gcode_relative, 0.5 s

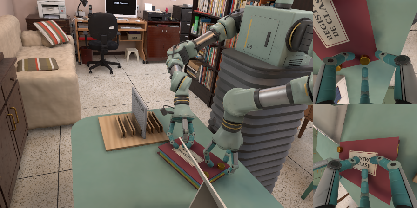R 507 190 53, 18 65 -74, -19 -71 -67, 30, tips 0 -23 146, 20 12 146, -20 11 147. L 419 314 45, 0 0 -100, -86 -52 0, 52, tips 0 36 146, 26 -21 145, -28 -16 146. Base. Camera 860 792 567, -32 -83 -46, -94 33 7

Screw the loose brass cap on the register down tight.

T1 G91 G1 X0.0 Y0.0 Z0.0 A0.0 B0.0 C0.0 S31.4
T2 G91 G1 X0.0 Y0.0 Z0.0 A0.0 B0.0 C0.0 S17.1
T2 M100 (thumb) 0.0 -22.0 -5.4
T2 M100 (index) -25.4 16.2 -8.8
T2 M100 (middle) 21.0 11.4 -9.3
